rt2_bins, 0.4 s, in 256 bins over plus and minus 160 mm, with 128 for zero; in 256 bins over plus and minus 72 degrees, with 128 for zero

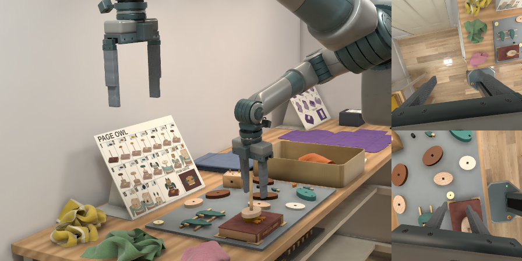R 539 -155 104, 0 -14 -99, -97 26 -4, 59. L 519 429 483, 0 0 -100, 0 -100 0, 128. Base. Camera -331 1461 680, 55 -81 -20, -83 -55 -3

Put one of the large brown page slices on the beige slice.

0 158 50 128 135 126 92 108 128 128 128 128 128 128 0 128 128 128
